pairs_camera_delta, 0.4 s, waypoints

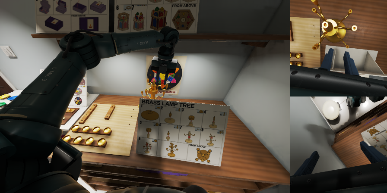R 498 95 106, -1 83 56, -91 -24 35, 110. L 86 -80 515, -1 69 72, 96 19 -18, 28. Base. Head 25 35. Camera 555, 0 -82 -57

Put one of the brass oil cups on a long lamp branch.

R: position x=+0 y=+0 z=+0 | L: position x=-97 y=+27 z=-136 rotation rx=-5.3 ry=+11.7 rz=+16.7 grip=+28 | base forward=+0 left=+0 turn_left=+0.0 | head pan=-0.1 tilt=+0.0
